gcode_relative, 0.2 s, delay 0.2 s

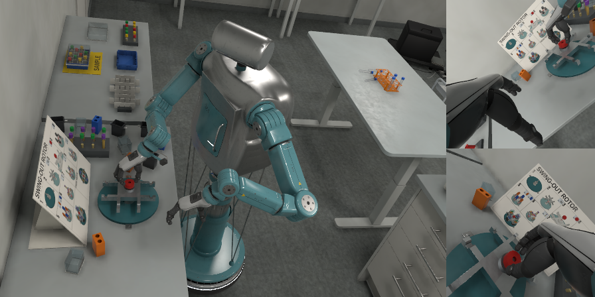R 474 44 120, 2 0 -100, 99 -11 2, 34, tips 16 17 126, 21 66 126, 5 67 126. L 380 352 204, 0 0 -100, -94 34 0, 96, tips 15 10 124, 21 -102 125, 4 -103 125. Base. Camera 894 1137 1329, -46 -61 -64, -87 47 18

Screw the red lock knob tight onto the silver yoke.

T1 G91 G1 X0.0 Y0.0 Z0.0 A0.0 B0.0 C0.0 S47.2
